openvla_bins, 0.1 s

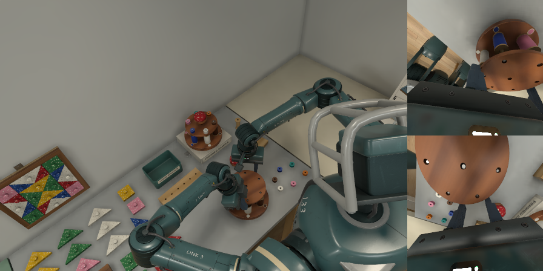R 169 125 1152, 13 61 78, -97 -8 23, 44. L 140 246 1061, 46 63 62, 21 -76 62, 0. Base. Camera 1089, -12 -63 -77

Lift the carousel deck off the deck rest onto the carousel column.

128 129 129 128 128 128 102 128 129 129 128 128 128 1 128 128 128
